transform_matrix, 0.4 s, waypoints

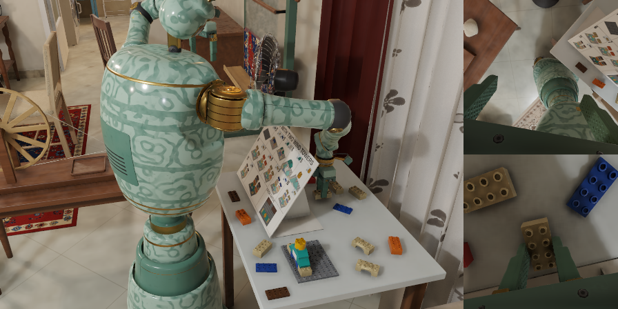R 530 -238 35, 0 -2 -100, -48 -88 1, 30. L 352 221 488, 1 1 -100, 1 -100 -1, 110. Base. Camera -568 -1041 932, 56 67 -49, 76 -64 -1
right matrix: 0.879 -0.476 0.001 0.530 -0.476 -0.879 -0.017 -0.238 0.009 0.015 -1.000 0.035; gripper: 0.030
left matrix: 1.000 0.006 0.006 0.352 0.006 -1.000 0.010 0.221 0.006 -0.010 -1.000 0.488; gripper: 0.110
base: 0.000 0.000 0.000

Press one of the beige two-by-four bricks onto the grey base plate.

right matrix: 0.976 -0.216 -0.003 0.494 -0.217 -0.976 -0.010 -0.304 0.000 0.011 -1.000 0.066; gripper: 0.000
left matrix: 1.000 0.006 0.006 0.351 0.006 -1.000 0.010 0.221 0.006 -0.010 -1.000 0.488
